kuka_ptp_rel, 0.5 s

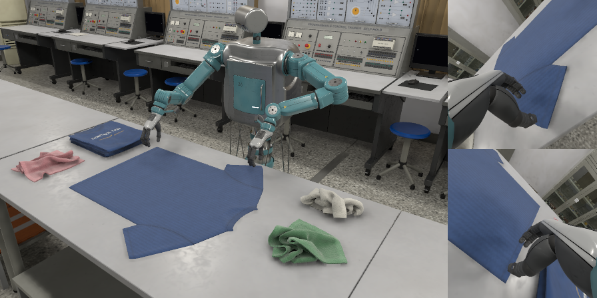R joints 48 24 -31 84 23 -74 26, 624 -229 853, 0 0 -100, 100 1 0, 52, tips 15 13 124, 21 80 125, 4 80 125. L joints 83 63 -99 116 36 -56 73, 497 280 852, 0 0 -100, -100 -1 0, 52, tips 15 -14 125, 21 -80 125, 4 -80 126. Torso joints 288. Base. Camera 1764 1056 1598, -72 -54 -42, -60 80 0

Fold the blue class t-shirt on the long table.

R: PTP_REL {A1 -1.19, A2 0.17, A3 -0.14, A4 0.17, A5 -0.45, A6 1.01, A7 0.30}
R: GRIP(42.1)
R: SET_thumb({thumb_x -0.1, thumb_y 5.7, thumb_z -0.1})
R: SET_index({index_x 0.0, index_y -4.6, index_z -0.2})
R: SET_middle({middle_x 0.0, middle_y -5.1, middle_z 0.0})
L: PTP_REL {A1 0.15, A2 -0.63, A3 -2.24, A4 -0.84, A5 -2.13, A6 1.34, A7 1.97}
L: GRIP(42.1)
L: SET_thumb({thumb_x 0.1, thumb_y -4.8, thumb_z -0.1})
L: SET_index({index_x 0.1, index_y 4.9, index_z -0.7})
L: SET_middle({middle_x 0.0, middle_y 3.6, middle_z 0.6})
